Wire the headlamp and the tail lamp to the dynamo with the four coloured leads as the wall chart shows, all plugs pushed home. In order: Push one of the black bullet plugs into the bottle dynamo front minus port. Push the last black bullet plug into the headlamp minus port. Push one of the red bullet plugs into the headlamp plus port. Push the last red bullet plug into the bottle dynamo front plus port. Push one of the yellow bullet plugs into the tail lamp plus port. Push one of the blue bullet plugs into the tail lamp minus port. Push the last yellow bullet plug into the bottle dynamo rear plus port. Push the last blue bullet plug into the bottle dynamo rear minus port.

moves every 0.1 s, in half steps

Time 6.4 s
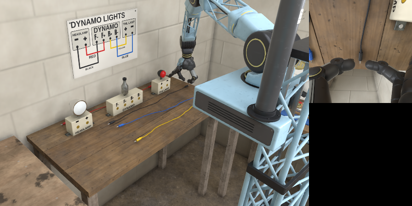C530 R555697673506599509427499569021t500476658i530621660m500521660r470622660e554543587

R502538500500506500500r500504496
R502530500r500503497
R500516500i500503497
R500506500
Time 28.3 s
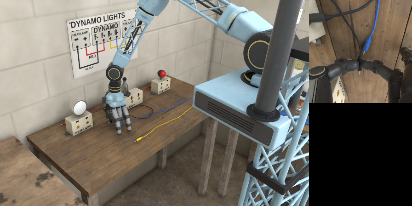C530 R451698552492599491565498424003t500484656i530598674m500510659r470598675e517531559

R470436458502558502500
R462452445502568500500
R462472441502568500500e437454387
R464486444504564499500
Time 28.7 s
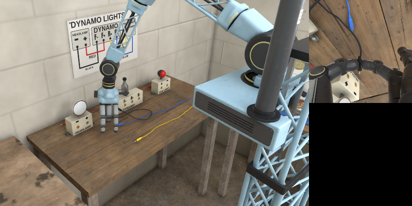C530 R444688541489599497523499403003t500484656i530595676m500510659r470595676e507518540

R466494444504560499500
R466498442504558499500
R468506444502560500500
R468514444502562500500
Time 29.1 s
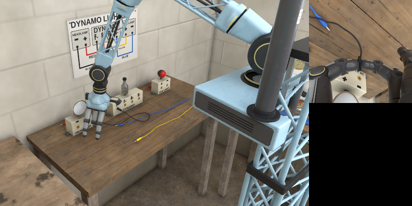C530 R437688529489599503477501403003t500484656i530595676m500510659r470595676e495516517

R467522446504562499500
R463534448504564499500
R465544462504558499500
R474542485502534500500
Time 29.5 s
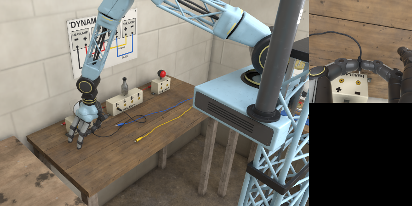C530 R429695519493599510435503424003t500484656i530595676m500510659r470595676e485524496

R484530500
R495514505500500500500
hold
hold
